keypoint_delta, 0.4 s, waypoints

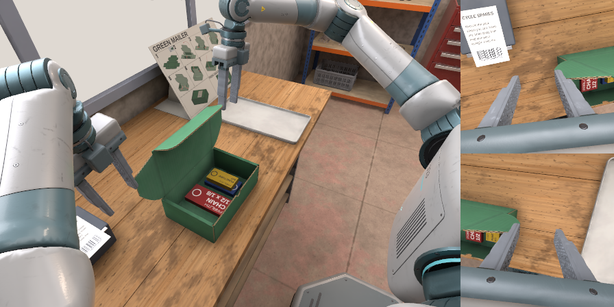R -9 422 712, -9 99 -15, 50 17 85, 59. L -227 422 347, 8 99 15, 50 -17 85, 59. Base. Camera 606, 0 66 75, 100 0 0

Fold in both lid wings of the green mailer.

R525500454496499496501501503 L551500501503498504499501496 B500500500
